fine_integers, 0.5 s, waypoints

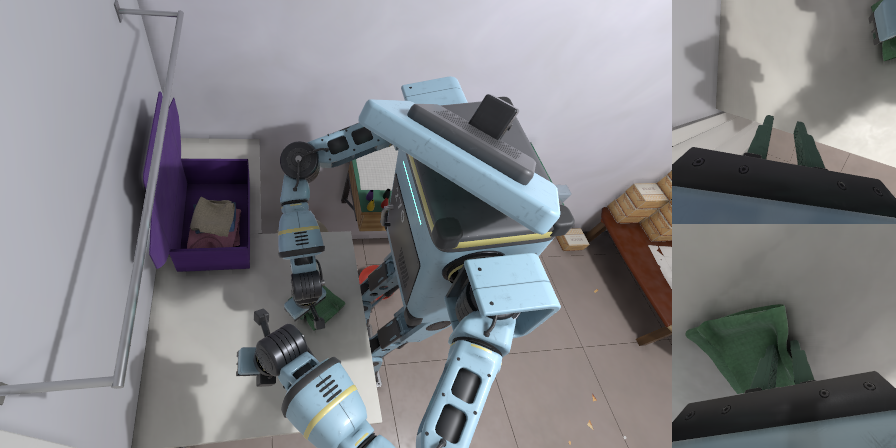R 307 66 14, -5 -4 -100, 83 56 -7, 20. L 447 267 210, 26 -8 -96, -97 0 -26, 30. Base. Camera 419 498 1139, -18 -54 -82, -98 12 13
30724,6574,1384,-14607,-27465,955,1954,44670,26736,21029,-21035,21291,-3662,2987,0,0,0

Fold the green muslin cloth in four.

30700,6375,1784,-14559,-27436,869,3027,44631,26709,21046,-21130,21296,-3668,2987,6,-6,1
